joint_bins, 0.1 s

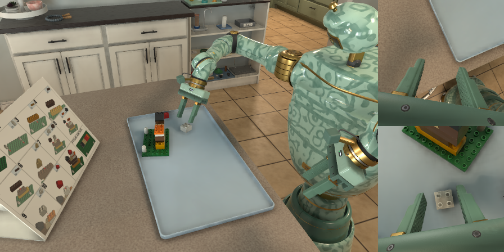R joints 104 89 -94 127 -120 73 0, 458 -361 66, 47 17 -86, 35 -94 0, 47. L joints 78 60 -37 134 -125 110 -12, 426 195 187, 40 -41 -82, -71 -71 0, 50. Torso joints 283. Base. Camera 923 513 707, -40 -72 -57, -88 48 0

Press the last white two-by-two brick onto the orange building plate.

127 129 128 129 127 127 129 109 128 128 128 128 128 128 128 116 128 128 128 128
